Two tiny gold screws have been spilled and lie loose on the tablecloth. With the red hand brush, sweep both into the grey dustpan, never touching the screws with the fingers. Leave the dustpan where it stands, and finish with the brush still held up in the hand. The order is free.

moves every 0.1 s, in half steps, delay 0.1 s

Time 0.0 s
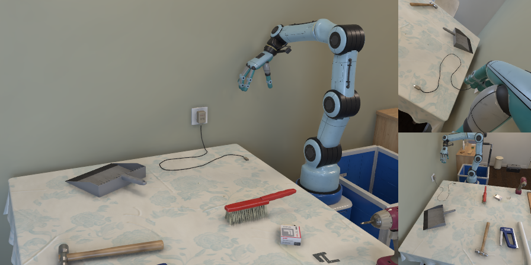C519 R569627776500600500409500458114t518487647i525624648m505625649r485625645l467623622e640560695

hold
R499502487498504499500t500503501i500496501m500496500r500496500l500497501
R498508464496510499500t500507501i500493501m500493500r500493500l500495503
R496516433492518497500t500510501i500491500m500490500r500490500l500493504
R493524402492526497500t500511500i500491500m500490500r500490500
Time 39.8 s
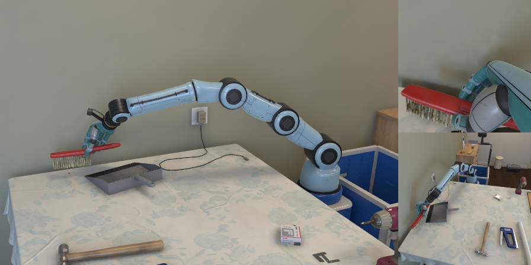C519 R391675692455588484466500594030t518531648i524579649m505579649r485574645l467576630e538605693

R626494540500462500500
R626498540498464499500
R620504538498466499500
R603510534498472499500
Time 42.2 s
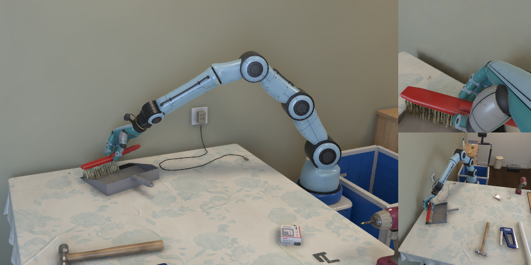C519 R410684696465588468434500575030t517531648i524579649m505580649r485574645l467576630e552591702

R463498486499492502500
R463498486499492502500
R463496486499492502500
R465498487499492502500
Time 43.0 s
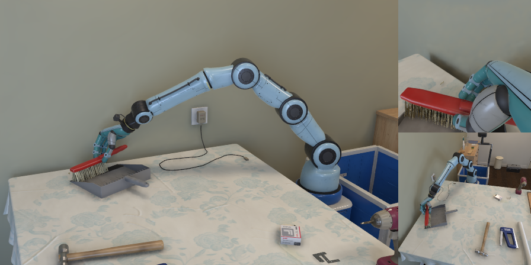C519 R400684692467588465427500569030t517531648i524579649m505580649r485574645l467576630e544597702

hold
hold
hold
R505480506502500501500
R509462511503502502500
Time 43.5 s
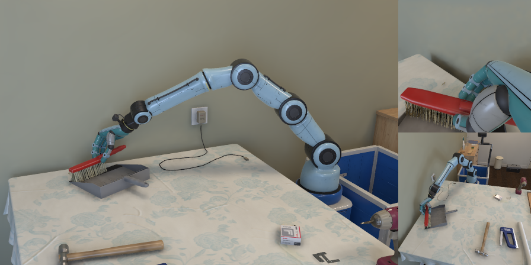C519 R399684692467588465427500569030t517531648i524579649m505580649r485574645l467576630e545597702

R500448517507508507500
R483452520511514512500t504526492
R468468524517520517500
R455482529521524519500
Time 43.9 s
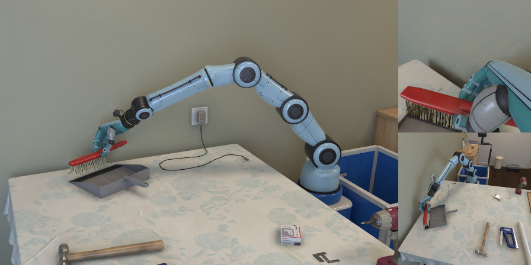C519 R399677695462588470430495572030t518531648i524579649m505580649r485574645l467576630e546595701

R448494532522526521500
R444502534524528522500
R444508534525528520500
R447514534523526519500
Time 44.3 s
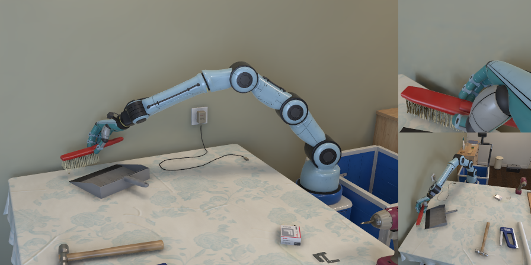C519 R390676701451586487442479579030t518531648i524579649m505579649r485574645l467576630e541603698

R455520529520520514500
R466526525515516510500
R480522518
hold
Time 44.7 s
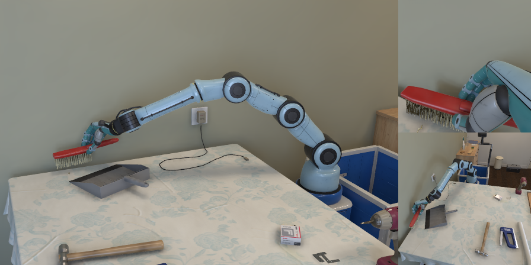C519 R383679706445583501453467582030t518531648i524579649m505579649r485574645l467576630e535611696

hold
hold
R500500500
hold
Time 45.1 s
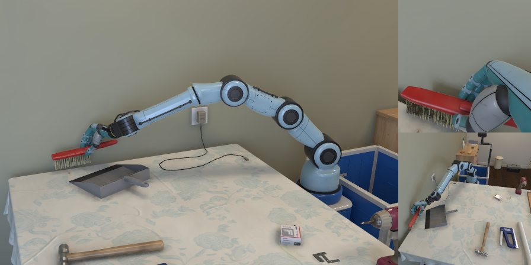C519 R382681707444583503454466582030t518531648i524579649m505579649r485574645l467576630e534612696

hold
hold
R500514500
R500528500
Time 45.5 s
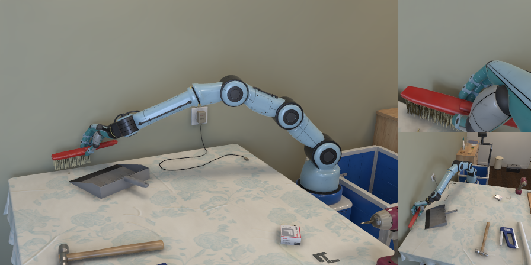C519 R382681707444583503454466582030t518531648i524579649m505579649r485574645l467576630e534613696

R500538500
R503534500499498502500
R508524496497492500500
R516514492494484498500
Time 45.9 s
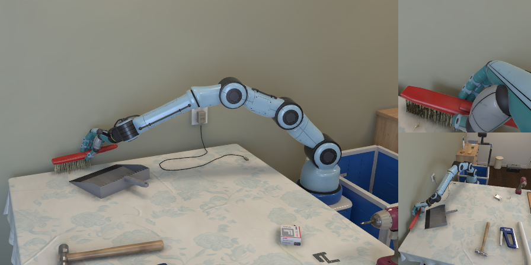C519 R382686707444583503454466582030t518531648i524579649m505579649r485574645l467576630e533614696

R524502490493474495500
R531500487490468493500
R539498486489464492500
R546498483490462490500
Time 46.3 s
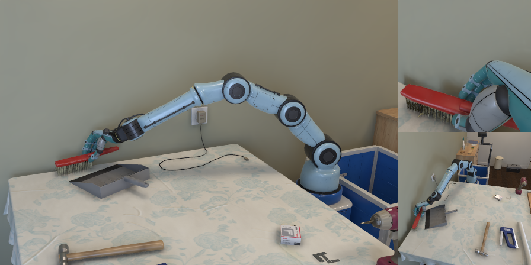C519 R386687704447584490440471575030t518531648i524579649m505579649r485574645l467576630e538608700

R552496482490464490500
R554498479490468490500
R556498473490474490500
R554496469490480490500
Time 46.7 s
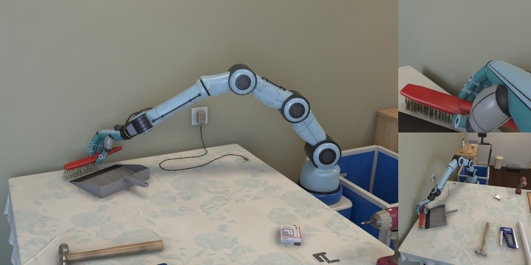C519 R395687700454586477427478564030t518531648i524579649m505579649r485574645l467576630e544601703

R553494466492486490500
R553494464492490490500
R553494464492490490500
R550496464492492490500
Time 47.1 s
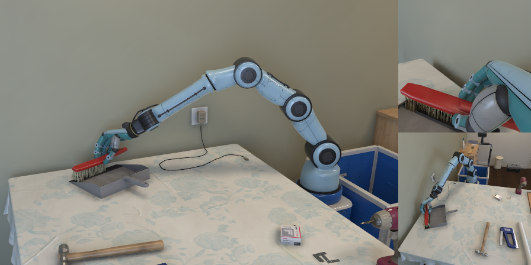C519 R403686694460587470422484560030t519531648i524579649m505579649r485574645l467576630e549594703

R543498467494492491500
R537496472496494492500
R520482485
R502462497498498496500
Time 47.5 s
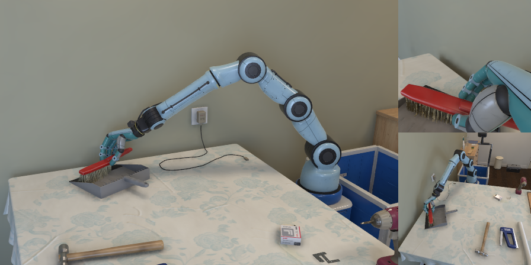C519 R409685690464587467419489558030t519531648i524579649m505579649r485574645l467576630e552590702

R486434510498500496500
R478412521495504494500
R480400532491508491500
R483398542490512490500
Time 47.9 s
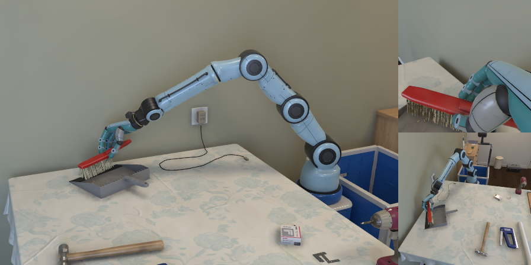C519 R407674692466588466420492559030t518531648i524579649m505579649r485574645l467576630e553587704

R490412542490512490500
R495432535492512490500
R498458523
hold
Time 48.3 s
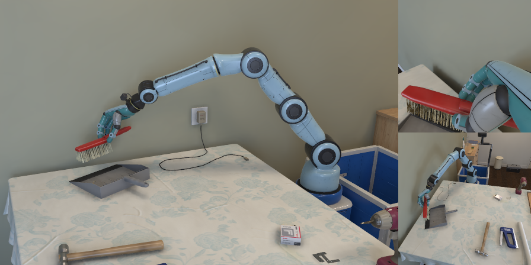C519 R405663698469588464423499564030t519531648i524579649m505579649r485574645l467576630e554586706

hold
hold
hold
hold
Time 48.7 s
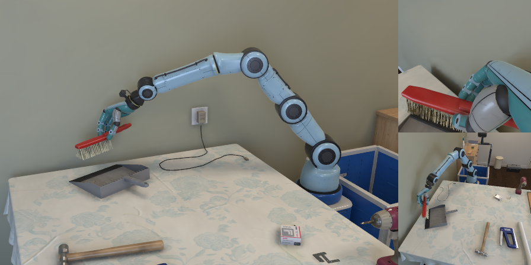C519 R405661699469588464424500565030t518531648i524579649m505579649r485574645l467576630e554586706

hold
hold
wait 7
Rt502525493i500480493m499493498
hold
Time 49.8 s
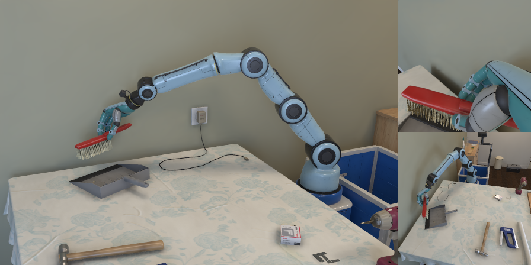C519 R405661699469588464424500565030t518531648i525579649m505579649r485574645l467576630e554586706

hold
hold
hold
hold
hold
hold
Rt503527492i499482494
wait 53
Rt504527492m501493498
hold
hold
hold
hold
hold
hold
hold
hold
hold
hold
hold
hold
hold
hold
hold
hold
hold
hold
hold
hold
hold
hold
hold
hold
hold
hold
hold
hold
hold
hold
hold
hold
hold
hold
hold
hold
hold
hold
hold
hold
hold
hold
hold
hold
Rt505527492
hold
hold
hold
hold
hold
hold
hold
hold
hold
hold
hold
Rt502527492m500494499
done
